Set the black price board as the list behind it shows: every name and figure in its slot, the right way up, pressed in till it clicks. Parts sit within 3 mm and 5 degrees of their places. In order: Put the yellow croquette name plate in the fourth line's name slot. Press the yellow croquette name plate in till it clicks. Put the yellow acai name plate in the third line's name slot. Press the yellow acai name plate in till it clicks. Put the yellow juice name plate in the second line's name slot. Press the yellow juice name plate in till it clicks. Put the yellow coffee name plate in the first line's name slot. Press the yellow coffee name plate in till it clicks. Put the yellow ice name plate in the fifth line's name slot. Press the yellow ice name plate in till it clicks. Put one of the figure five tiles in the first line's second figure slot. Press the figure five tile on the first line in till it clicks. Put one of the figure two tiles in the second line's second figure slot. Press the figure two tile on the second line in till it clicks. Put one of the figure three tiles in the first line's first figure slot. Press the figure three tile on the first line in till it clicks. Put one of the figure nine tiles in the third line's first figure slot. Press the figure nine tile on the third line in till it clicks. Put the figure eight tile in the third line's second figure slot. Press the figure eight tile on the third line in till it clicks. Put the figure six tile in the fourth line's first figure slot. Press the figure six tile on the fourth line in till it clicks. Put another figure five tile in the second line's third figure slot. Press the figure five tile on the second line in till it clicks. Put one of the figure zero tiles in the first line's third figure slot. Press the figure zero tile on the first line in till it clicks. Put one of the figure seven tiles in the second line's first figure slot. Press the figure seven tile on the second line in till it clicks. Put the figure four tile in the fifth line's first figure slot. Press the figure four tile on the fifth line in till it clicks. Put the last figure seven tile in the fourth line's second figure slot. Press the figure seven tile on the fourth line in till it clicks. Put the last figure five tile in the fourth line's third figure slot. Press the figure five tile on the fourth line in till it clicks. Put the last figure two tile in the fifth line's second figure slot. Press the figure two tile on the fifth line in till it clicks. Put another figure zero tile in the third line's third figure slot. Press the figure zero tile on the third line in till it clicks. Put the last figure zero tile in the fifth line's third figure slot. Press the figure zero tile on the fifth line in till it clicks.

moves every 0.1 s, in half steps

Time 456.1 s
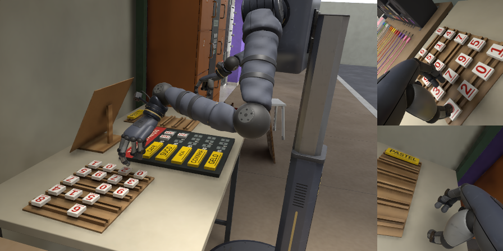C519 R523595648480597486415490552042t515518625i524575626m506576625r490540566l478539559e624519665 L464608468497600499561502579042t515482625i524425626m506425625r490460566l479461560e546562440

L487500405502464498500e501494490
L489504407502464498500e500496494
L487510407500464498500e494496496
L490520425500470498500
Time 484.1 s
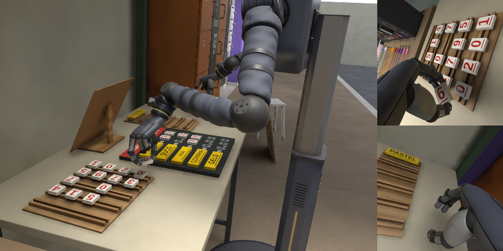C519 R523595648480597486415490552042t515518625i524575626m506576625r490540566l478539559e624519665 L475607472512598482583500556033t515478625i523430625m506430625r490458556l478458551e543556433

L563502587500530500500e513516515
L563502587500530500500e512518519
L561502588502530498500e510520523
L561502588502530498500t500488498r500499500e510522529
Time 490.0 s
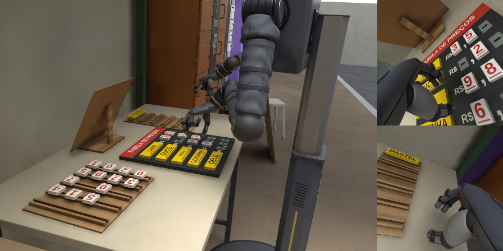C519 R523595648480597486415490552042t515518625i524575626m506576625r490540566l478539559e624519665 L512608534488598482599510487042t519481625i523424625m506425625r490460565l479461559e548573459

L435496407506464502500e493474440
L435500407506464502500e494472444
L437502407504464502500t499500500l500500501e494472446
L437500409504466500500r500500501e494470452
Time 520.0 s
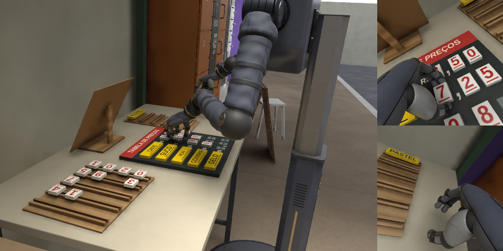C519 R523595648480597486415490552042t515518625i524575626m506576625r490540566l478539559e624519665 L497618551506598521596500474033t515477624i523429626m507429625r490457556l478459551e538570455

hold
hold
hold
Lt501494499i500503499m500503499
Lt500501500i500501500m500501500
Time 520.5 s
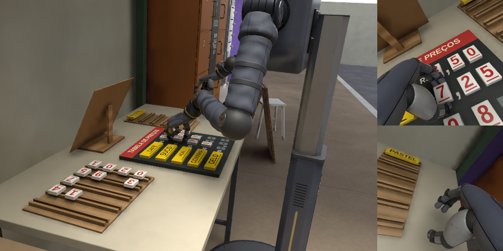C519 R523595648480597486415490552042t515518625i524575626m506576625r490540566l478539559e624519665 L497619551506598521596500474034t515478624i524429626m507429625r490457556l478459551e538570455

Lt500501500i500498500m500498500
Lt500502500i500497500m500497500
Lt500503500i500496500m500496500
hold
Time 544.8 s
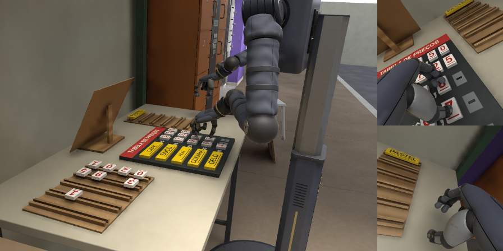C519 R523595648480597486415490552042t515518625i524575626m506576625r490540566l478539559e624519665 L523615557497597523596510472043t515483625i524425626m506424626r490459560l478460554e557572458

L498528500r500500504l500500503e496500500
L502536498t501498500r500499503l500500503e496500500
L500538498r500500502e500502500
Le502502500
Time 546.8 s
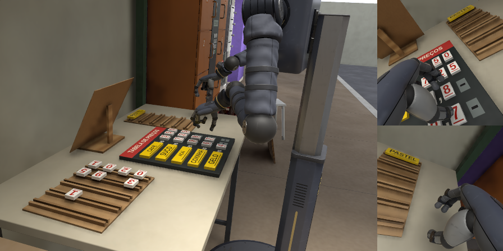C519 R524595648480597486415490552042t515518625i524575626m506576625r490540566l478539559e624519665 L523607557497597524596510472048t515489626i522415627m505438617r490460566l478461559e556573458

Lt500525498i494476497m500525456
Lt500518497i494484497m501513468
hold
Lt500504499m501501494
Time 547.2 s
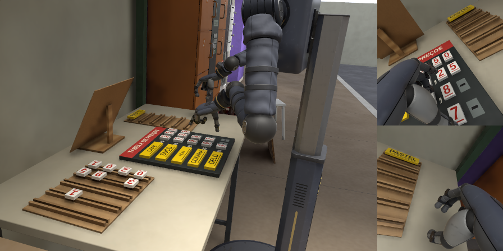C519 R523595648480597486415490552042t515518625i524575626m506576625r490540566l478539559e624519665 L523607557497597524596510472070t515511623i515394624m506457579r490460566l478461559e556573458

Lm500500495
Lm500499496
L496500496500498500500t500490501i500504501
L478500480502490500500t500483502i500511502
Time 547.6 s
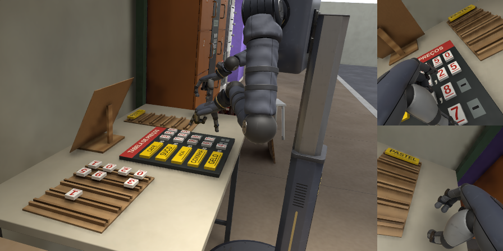C519 R523595648480597486415490552042t515518625i524575626m506576625r490540566l478539559e624519665 L522607557497597524596510474065t515507624i515397625m506456574r490460566l478461559e556573458

L457500459504480502500t500485501i500511501
L437502443506472502500t500488500i500513500
L427502431508466501500t500489500i500511500e493482460
L422500426508464501500t500488500i500512500
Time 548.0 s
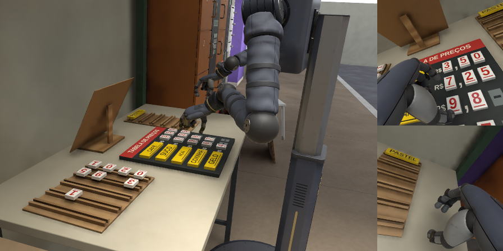C519 R523595648480597486415490552042t515518625i524575626m506576625r490540566l478539559e624519665 L508607544490596527599512496040t515490625i515414625m506456574r490460566l478461559e555569451

L420500426508464501500t500490500i500513500
L420502428506464502500t500498500i500504500
L420500428506464502500t500501500i500502500e490488479
L422500426508464501500t500498500i500503500e488490481
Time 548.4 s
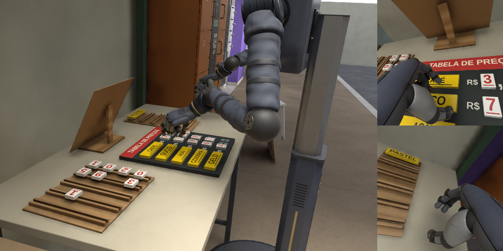C519 R523595648480597486415490552042t515518625i524575626m506576625r490540566l478539559e624519665 L490607528482594529596511524031t515485625i515421625m506456574r490460566l478461559e554566445

L422500426508462501500e489492487
L422502428506462502500i500505500
L420500428506464502500i500501500
L420500428506464502500
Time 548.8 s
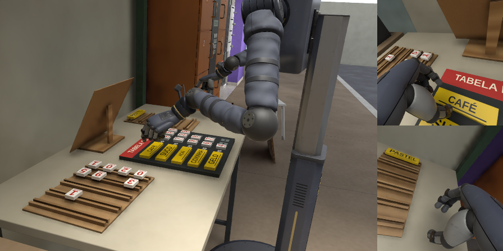C519 R523595648480597486415490552042t515518625i524575626m506576625r490540566l478539559e624519665 L472607512473592528586510550026t515482625i515425625m506456574r490460566l478461559e552565443

L420500428506464502500e478502504
L422502428508464501500e474502506
L420500428508464501500e473504512
L420500428506464502500e471506518
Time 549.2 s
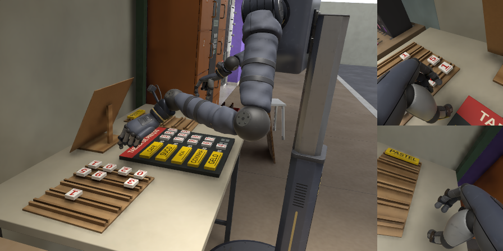C519 R523595648480597486415490552042t515518625i524575626m506576625r490540566l478539559e624519665 L454607496465590525569506572026t515482625i515425625m506456574r490460566l478461559e547565444

L422500430506464502500e465508521
L422500430506464502500e460508523
L420500430506462502500e456506525
L420506430508464501500e452504530
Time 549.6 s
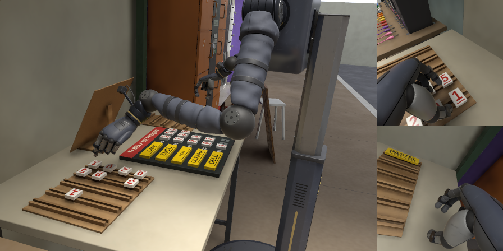C519 R523595648480597486415490552042t515518625i524575626m506576625r490540566l478539559e624519665 L436607480458589519546503589026t515482625i515425625m506456574r490460566l478461559e538567449

L427514433506466502500e452502530
L448526452504476502500
L472536474502486502500
L491526491
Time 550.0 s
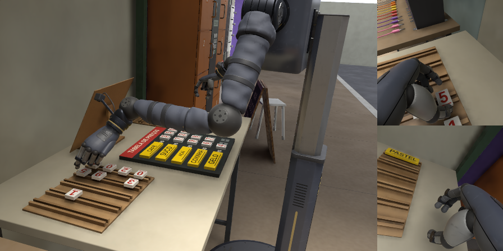C519 R523595648480597486415490552042t515518625i524575626m506576625r490540566l478539559e624519665 L426614471455588516532500595026t515482625i515425625m506456574r490460566l478461559e531567455

hold
hold
hold
L500516496
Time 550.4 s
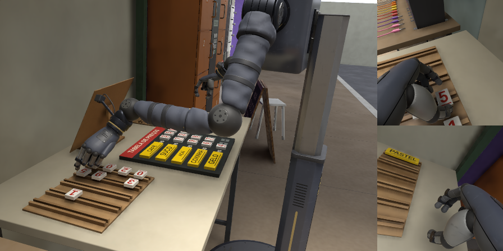C519 R523595648480597486415490552042t515518625i524575626m506576625r490540566l478539559e624519665 L426614471454588515532500595026t515482625i515425625m506456574r490460566l478461559e531567455

L500532496
L500530498
L500520498
L500512500
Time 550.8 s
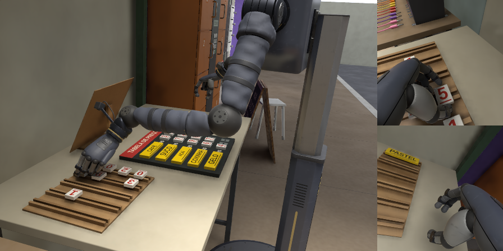C519 R523595648480597486415490552042t515518625i524575626m506576625r490540566l478539559e624519665 L426620470454588515532500595026t515482625i515425625m506456574r490460566l478461559e531568457

hold
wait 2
Lt500495500i500505500
hold
Lt500495500i500505500
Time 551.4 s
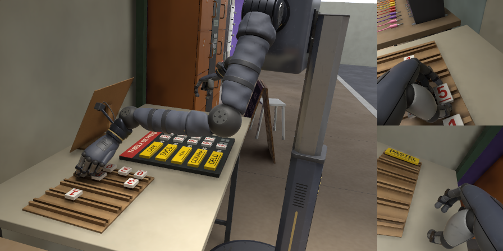C519 R523595648480597486415490552042t515518625i524575626m506576625r490540566l478539559e624519665 L426620470454588515532500595022t515479625i515428626m506456574r490460566l478461559e531568457

Lt500499500i500501500
Lt500495499i500505499m500500499r500500499
Lt501491498i501510498m500500497r500500497l501500497
Lt501488497i502512497
Lm500500497r500500497
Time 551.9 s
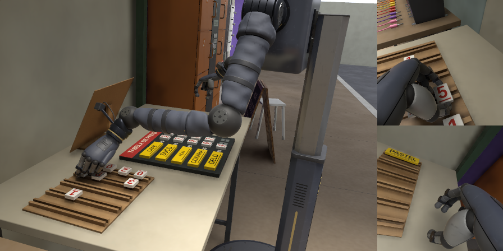C519 R523595648480597486415490552042t515518625i524575626m506576625r490540566l478539559e624519665 L426620470454588515532500595020t515478624i515429625m506456572r490460563l479461557e531568457

L502484500t500488498i501512498m500500497r500500497l501499498
L502458500t501488498m500500497l501499498
L513442511500504500500m500500497r500500497l500499498e506492477
L537444531500514500500e522492468
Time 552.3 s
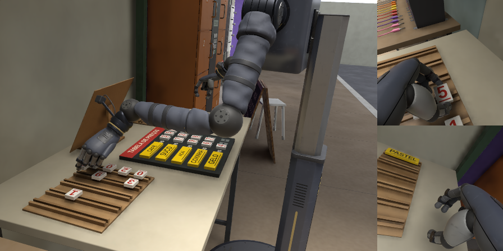C519 R523595648480597486415490552042t515518625i524575626m506576625r490540566l478539559e624519665 L427613471454588516533500594020t515478624i515430626m506456568r490460560l479460555e532567454

L558462552500524498500m500500497r500499497l500500498e542496467
L571480563500532500500e550498470
L577494568500534500500m500500497r500499498l500499498e554496472
L580500570500534500500e550494476
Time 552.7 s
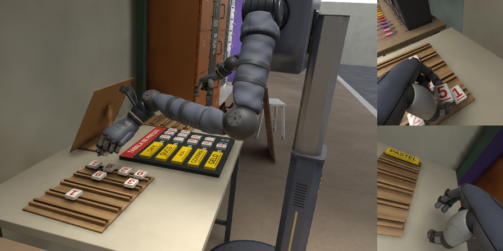C519 R523595648480597486415490552042t515518625i524575626m506576625r490540566l478539559e624519665 L442607484459588525552500585020t515478624i515430626m506456565r491459558l479459553e542567448

L580502572500534500500m500499498r499499499e546492478
L580502572502534500500e541492481
L578502570502534500500e537492481
L578500570500534500500r500499499l500499499e531492486
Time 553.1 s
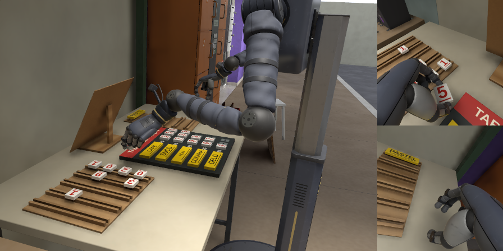C519 R523595648480597486415490552042t515518625i524575626m506576625r490540566l478539559e624519665 L460608500467588535572500569020t515478624i515430626m506455563r490458557l478459552e551565443

L578500570500534500500e527492488
L578502570500532500500e525494492
L578502572502534500500e522496494
L578502572502534498500e518498497
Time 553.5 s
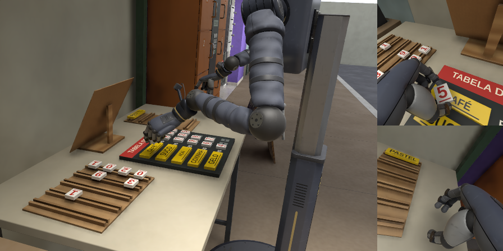C519 R523595648480597486415490552042t515518625i524575626m506576625r490540566l478539559e624519665 L478608516476588542587500549020t515478624i515430626m506455563r490457556l478458551e557564442

L578502570500534500500e514500501
L578500570500534500500e512500503
L578502572500534500500e511504507
L578502572502534500500e507506512
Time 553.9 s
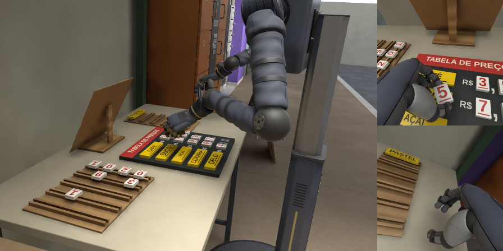C519 R523595648480597486415490552042t515518625i524575626m506576625r490540566l478539559e624519665 L495608532488588546597501525020t515478624i515430626m506455563r490457556l478458551e560564443

L578500572502534500500e505510516
L578500572500534498500e504512520
L578500572500534498500e502514524
L578502572500534500500e500514528
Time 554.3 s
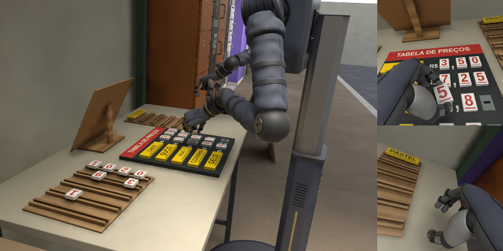C519 R523595648480597486415490552042t515518625i524575626m506576625r490540566l478539559e624519665 L513608548500588548600500499020t515478624i515430626m506455563r490457556l478458551e561567447

L578504570500532500500e498516530
L576508570502532500500
L563518559502528498500
L541532537500518498500
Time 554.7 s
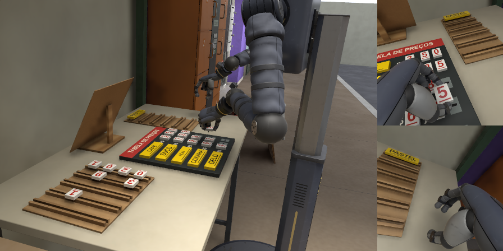C519 R523595648480597486415490552042t515518625i524575626m506576625r490540566l478539559e624519665 L530610563511588546597500476020t515478624i515430626m506455563r490457556l478458551e561571455

L519532519500508500500
L506516506
hold
hold
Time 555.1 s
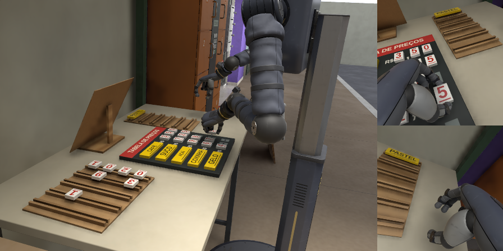C519 R523595648480597486415490552042t515518625i524575626m506576625r490540566l478539559e624519665 L532614566513588546596500473020t515478624i515430626m506455563r490457556l478458551e562571456

hold
L500508498
L498514498500502500500
L498516500
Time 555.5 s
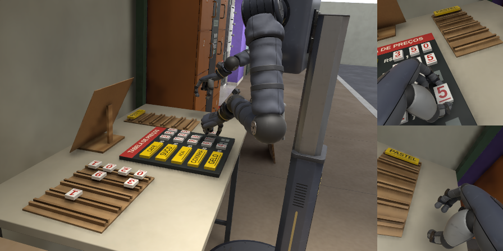C519 R523595648480597486415490552042t515518625i524575626m506576625r490540566l478539559e624519665 L532616565513588546596500472020t515478624i515430626m506455563r490457556l478458551e562571456

L500516500
L500516500
L500512500
L500506500
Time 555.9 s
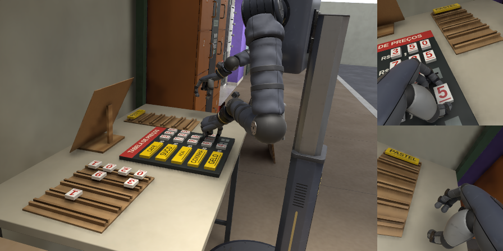C519 R523595648480597486415490552042t515518625i524575626m506576625r490540566l478539559e624519665 L532619566513588546596500472020t515478624i515430626m506455563r490457556l478458551e562571456

hold
Lt500488498i502512497
hold
L500502500t499491498i501509498
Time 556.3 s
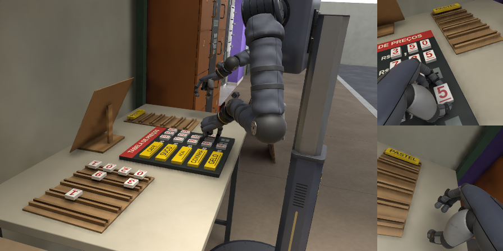C519 R523595648480597486415490552042t515518625i524575626m506576625r490540566l478539559e624519665 L532619566513588546596500472020t516478624i516430625m506455563r490457556l478458551e562571456

Lt500497500i500503500
Lt500501500i500499500
Lt500502500i500498500
Lt500503500i500497500
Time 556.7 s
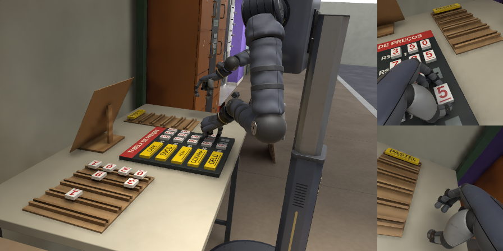C519 R523595648480597486415490552042t515518625i524575626m506576625r490540566l478539559e624519665 L532619566513588546596500472023t516479624i515428626m506455563r490457556l478458551e562571456

Lt500504500i500496500
hold
Lt499504500
Li500497500
Lt499503500
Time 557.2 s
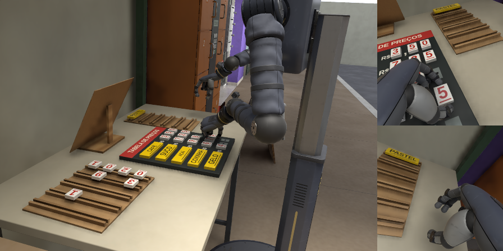C519 R523595648480597486415490552042t515518625i524575626m506576625r490540566l478539559e624519665 L532619566513588546596500472028t516483624i515424626m506455563r490457556l478458551e562571456

L500498500
L500484500i499499500e492500499
L498470500498500500500t499500500m500500501r500500501l500501501
L488474505489498509500t500498500i500501500m500501505r500500503l501502503
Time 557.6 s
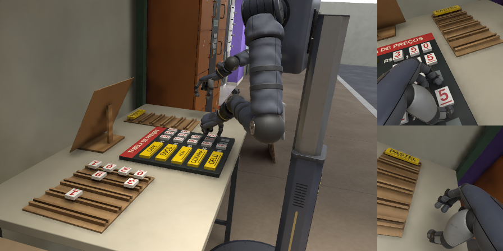C519 R523595648480597486415490552042t515518625i524575626m506576625r490540566l478539559e624519665 L532616565512589544596501472030t515484624i515423626m506455564r490457556l478458551e561571456

L477486512479498518500m500502507r500501503l501502505
L473492514474498522500t500498500m500501507r500502506l500501503
L475496514473498520500i500501500m500500506r500501504
L485508509483498511500r500500504l500500502
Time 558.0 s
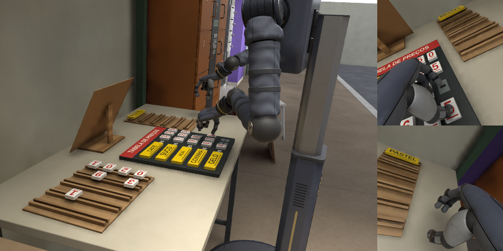C519 R523595648480597486415490552042t515518625i524575626m506576625r490540566l478539559e624519665 L526615568498596528596509473027t515482624i515424626m506457572r490459562l478460555e561575466

L494522502494500504500r500500502e493504509
L500528496m500500501r500500502e492500497
L500534496r500500502l500500502
L498536498r500500502
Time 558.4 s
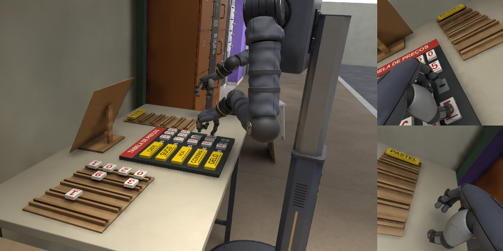C519 R524595647480597486415490552042t515518625i524575626m506576625r490540566l478539559e624519665 L526616568498596528596510472025t516481623i515424626m506457574r490459565l478460558e560575467

Lt498500501r500501501
hold
Lt498501502l501501501
L496528498
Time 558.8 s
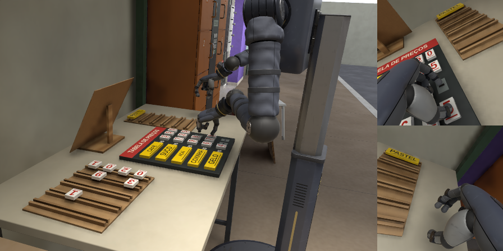C519 R524595647480597486415490552042t515518625i524575626m506576625r490540566l478539559e624519665 L526616568500596527596508472025t516481624i515424626m506457574r490460566l478461559e560575467

L496504498t498502502
L496478498
L496454500
L502446500t500500499
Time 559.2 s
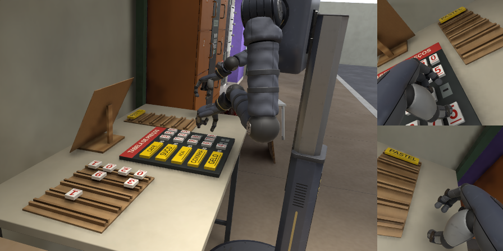C519 R523595648480597486415490552042t515518625i524575626m506576625r490540566l478539559e625519665 L525610568498596526596509472027t514483625i515424626m506457574r490460566l479461559e561575468

L504466498t501499499e496500502
hold
hold
hold
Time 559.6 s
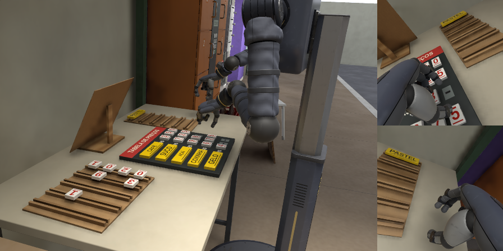C519 R523595648480597486415490552042t515518625i524575626m506576625r490540566l478539559e625519665 L526607568497596527596510473026t515482624i515424626m506457574r490460566l479461559e561575468

hold
hold
Lt500503501i501496501m500500505
Lt500512502i503486502m499495523
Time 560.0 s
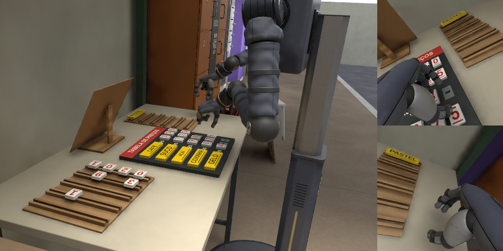C519 R524595648480597486415490552042t515518625i524575626m506576625r490540566l478539559e625519665 L526607567497596527596510473029t515484625i516422626m506457577r490460566l479461559e561575468

Lt500523500i505479500m498473543
Lt501525498i506478498m499448544
Lt501519497i506484497m500445526
Li504491498m502465507
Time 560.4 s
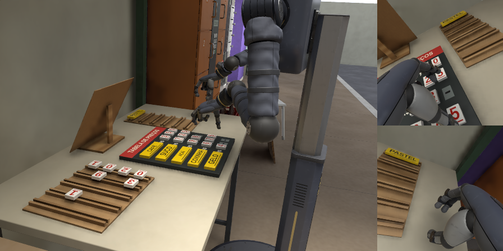C519 R523595648480597486415490552042t515518625i524575626m506576625r490540566l478539559e625519665 L526607568497596527596510473096t515511624i523396625m505404626r490460566l479461559e561575468

Lt500503499m502483499
hold
L498500496500498500500t499496501i500507501m501505500
L484500479498490498500t500488501i500512501m500513500
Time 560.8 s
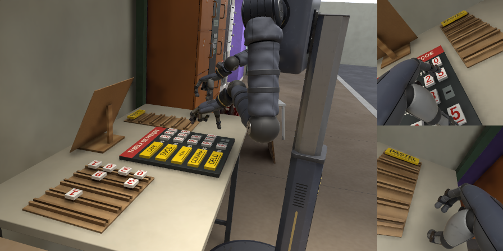C519 R523595648480597486415490552042t515518625i524575626m506576625r490540566l478539559e625519665 L525607567497596526596510474096t515510624i524399625m507398625r490460566l479461559e561575468

L469500458498480496500t500484501i500513500m500513500
L455500441498472496500t500487500i500511500m500512500
L446500430496466496500t500488500i500512500m500512500e504492480
L444500424494464494500t500487500i500513500m500512500e503494482
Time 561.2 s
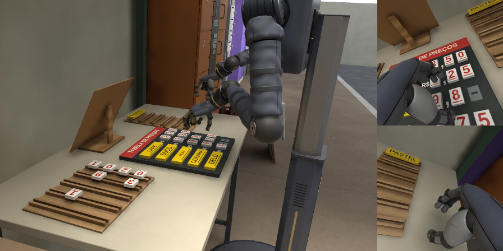C519 R523595648480597486415490552042t515518625i524575626m506576625r490540566l478539559e624519665 L515607553495597523600506496062t515492624i524415625m507415625r490460566l479461559e562574464

L442500424494462494500t500488500i500512500m500512500e503494484
L442502424496462494500t500496500i500501500m500501500e503496488
L442500426496464496500i500502500m500502500e499498490
L444500426494464496500t500501500m500501500e498498494
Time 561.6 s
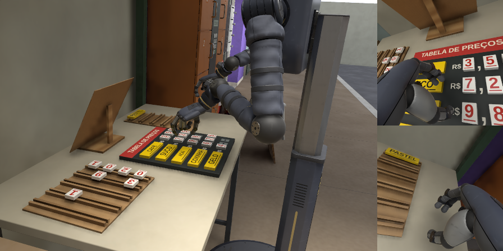C519 R523595648480597486415490552042t515518625i524575626m506576625r490540566l478539559e624519665 L502607536493598518597502523049t515485624i524422625m507421625r490460566l479461559e563573460

L444500424494462494500t500495500i500505500m500505500r500500499l500500499e494498498
L442500424494462494500t500499500i500501500m500501500r500500501l501500500e490502501
L442500424494464494500t500494500i500503500m500502500r500500499l500500499
L442500426496464494500t500499500i500499500r500500501l500500501
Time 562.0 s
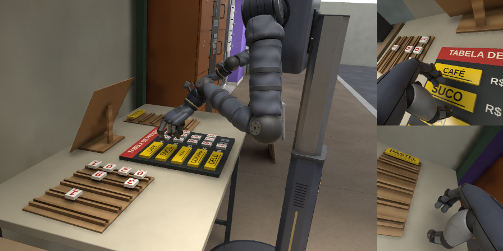C519 R523595648480597486415490552042t515518625i524575626m506576625r490540566l478539559e624519665 L489607519494599512587499550041t515481625i524425625m506424625r490460565l479461559e561573460

L442500426496464494500i499500500m500501500
L442502424494462494500i500499500e473504508
L442500424494462496500
L442500424494464496500
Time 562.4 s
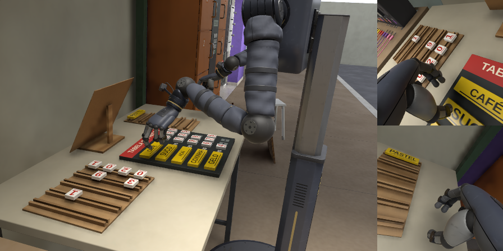C519 R523595648480597486415490552042t515518625i524575626m506576625r490540566l478539559e624519665 L477607503495600507569499572041t515481625i524425625m506425625r490460566l479461560e556574462

L442500426494464494500
L442500426496464494500e453502512
L442502424496464494500e448500508
L442506424494464494500e449498512
